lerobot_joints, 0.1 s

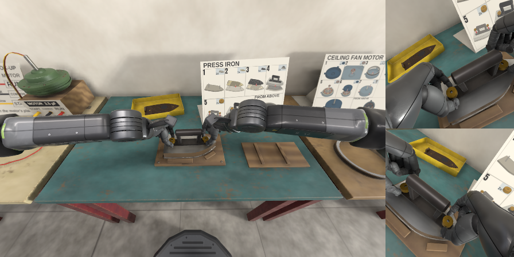R joints 105 43 -100 117 -116 52 -108, 491 -53 71, -10 27 -96, 95 31 -1, 14, tips 15 26 124, 15 67 125, 7 43 66, -10 41 59, -22 40 53. L joints 105 47 -99 125 54 -63 92, 483 84 71, -2 -29 -96, -100 4 1, 14, tips 16 -27 124, 15 -69 125, 7 -43 67, -10 -39 59, -22 -39 53. Torso joints 179. Base. Head 0 37. Camera 164 0 480, 68 0 -73, 0 -100 0
{"right_j1.pos": 105.4, "right_j2.pos": 43.2, "right_j3.pos": -99.6, "right_j4.pos": 117.1, "right_j5.pos": -115.7, "right_j6.pos": 52.3, "right_j7.pos": -108.2, "right_grip.pos": 15, "right_thumb_x.pos": 14.8, "right_thumb_y.pos": 25.8, "right_thumb_z.pos": 124.3, "right_index_x.pos": 15.4, "right_index_y.pos": 66.8, "right_index_z.pos": 125.0, "right_middle_x.pos": 6.8, "right_middle_y.pos": 43.1, "right_middle_z.pos": 66.2, "right_ring_x.pos": -9.7, "right_ring_y.pos": 40.6, "right_ring_z.pos": 59.3, "right_little_x.pos": -21.5, "right_little_y.pos": 39.7, "right_little_z.pos": 53.4, "left_j1.pos": 105.1, "left_j2.pos": 46.5, "left_j3.pos": -99.3, "left_j4.pos": 124.6, "left_j5.pos": 54.1, "left_j6.pos": -62.9, "left_j7.pos": 92.3, "left_grip.pos": 15, "left_thumb_x.pos": 16.2, "left_thumb_y.pos": -26.6, "left_thumb_z.pos": 123.8, "left_index_x.pos": 15.3, "left_index_y.pos": -68.6, "left_index_z.pos": 125.1, "left_middle_x.pos": 6.9, "left_middle_y.pos": -43.3, "left_middle_z.pos": 66.7, "left_ring_x.pos": -9.6, "left_ring_y.pos": -39.5, "left_ring_z.pos": 58.8, "left_little_x.pos": -21.6, "left_little_y.pos": -39.2, "left_little_z.pos": 53.2, "t1.pos": 179.3, "forward.pos": 0.0, "left.pos": 0.0, "turn_left.pos": 0.0, "pan.pos": 0.0, "tilt.pos": 37.2}

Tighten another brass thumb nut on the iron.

{"right_j1.pos": 105.1, "right_j2.pos": 44.0, "right_j3.pos": -99.6, "right_j4.pos": 109.7, "right_j5.pos": -95.1, "right_j6.pos": 43.8, "right_j7.pos": -142.4, "right_grip.pos": 14, "right_thumb_x.pos": 14.7, "right_thumb_y.pos": 27.9, "right_thumb_z.pos": 124.3, "right_index_x.pos": 15.0, "right_index_y.pos": 65.9, "right_index_z.pos": 125.0, "right_middle_x.pos": 6.3, "right_middle_y.pos": 43.6, "right_middle_z.pos": 72.8, "right_ring_x.pos": -9.7, "right_ring_y.pos": 40.1, "right_ring_z.pos": 64.1, "right_little_x.pos": -21.6, "right_little_y.pos": 39.2, "right_little_z.pos": 58.0, "left_j1.pos": 103.9, "left_j2.pos": 36.7, "left_j3.pos": -97.9, "left_j4.pos": 125.9, "left_j5.pos": 49.6, "left_j6.pos": -87.1, "left_j7.pos": 123.0, "left_grip.pos": 15, "left_thumb_x.pos": 16.2, "left_thumb_y.pos": -27.1, "left_thumb_z.pos": 123.7, "left_index_x.pos": 15.3, "left_index_y.pos": -66.8, "left_index_z.pos": 125.1, "left_middle_x.pos": 6.4, "left_middle_y.pos": -43.3, "left_middle_z.pos": 72.2, "left_ring_x.pos": -9.6, "left_ring_y.pos": -40.0, "left_ring_z.pos": 63.3, "left_little_x.pos": -21.1, "left_little_y.pos": -39.2, "left_little_z.pos": 57.2, "t1.pos": 179.8, "forward.pos": 0.0, "left.pos": 0.0, "turn_left.pos": 0.0, "pan.pos": 0.0, "tilt.pos": 37.2}
